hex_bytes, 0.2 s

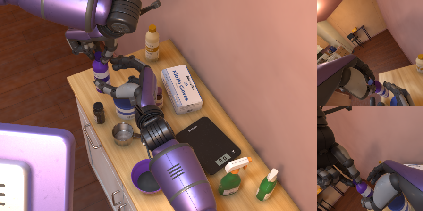R -146 1178 995, -82 25 51, 53 0 85, 73, tips 26 33 218, 41 131 220, 11 132 219, -17 70 116, -38 69 104. L -174 1106 1018, -1 100 2, 77 2 -64, 16, tips 26 -62 217, 41 -104 219, 10 -105 219, -18 -75 98, -38 -73 89. Camera 1388, 2 81 59, 100 -2 0

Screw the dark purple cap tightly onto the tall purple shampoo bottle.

8067FA8A680080080090B8008008008008008008008008008008008008008008007FE86A7F4800800800FDB800800800800800800800800800800800800800800800
